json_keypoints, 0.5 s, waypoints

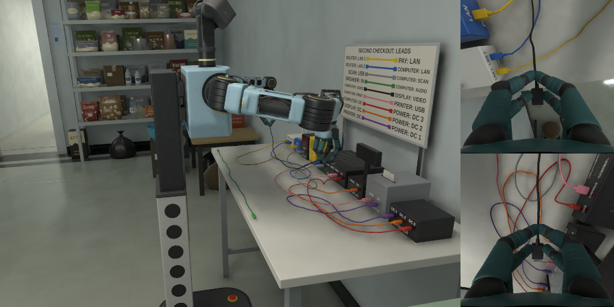R 464 -110 150, -2 5 -100, 97 24 -1, 0, tips 19 -2 130, 19 7 132, -19 16 130, -19 -14 130. L 452 584 142, -1 -3 -100, -99 17 0, 0, tips 18 0 130, 19 -8 132, -19 -15 130, -19 15 130. Base. Camera -108 -1302 560, 17 94 -29, 98 -19 -3
{"right": {"points": [465.8, -115.1, 269.7, 454.1, -112.1, 149.9, 473.5, -107.2, 149.8], "thumb": [19.1, -2.2, 130.4], "index": [18.6, 6.7, 131.6], "middle": [-18.6, 15.5, 130.3], "ring": [-18.6, -14.5, 130.3]}, "left": {"points": [452.9, 588.0, 262.3, 442.1, 585.5, 142.4, 461.8, 582.2, 142.3], "thumb": [18.3, 0.4, 130.1], "index": [18.6, -8.4, 131.6], "middle": [-18.6, -14.7, 129.6], "ring": [-18.6, 15.4, 129.6]}, "base": [0.0, 0.0, 0.000]}

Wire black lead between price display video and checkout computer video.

{"right": {"points": [470.2, -119.5, 236.9, 458.9, -122.0, 117.0, 474.0, -108.9, 117.0], "thumb": [19.0, 27.4, 107.8], "index": [18.6, -36.4, 92.6], "middle": [-18.6, -27.8, 97.9], "ring": [-18.6, 27.8, 97.7]}, "left": {"points": [473.6, 390.4, 224.2, 462.1, 390.7, 104.3, 479.6, 380.9, 104.3], "thumb": [18.4, -28.6, 106.8], "index": [18.6, 36.5, 92.6], "middle": [-18.6, 26.1, 99.2], "ring": [-18.6, -25.5, 100.6]}}
